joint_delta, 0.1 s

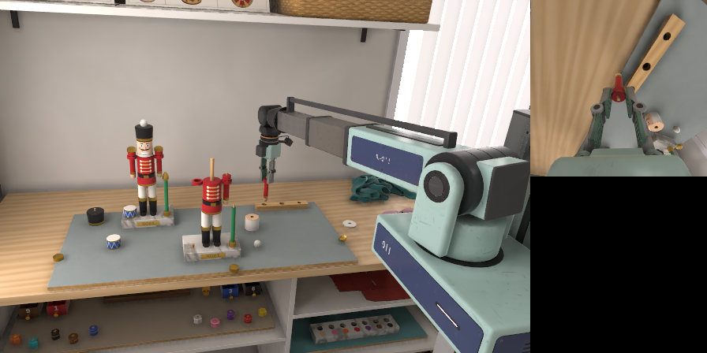R joints 77 84 164 164 0 -84 -106, 229 -763 115, 0 0 -100, -49 87 0, 22. Torso joints 698. Base. Camera 585 594 705, -23 -89 -38, -97 23 6

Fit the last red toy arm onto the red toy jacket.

R465535492492500465530478
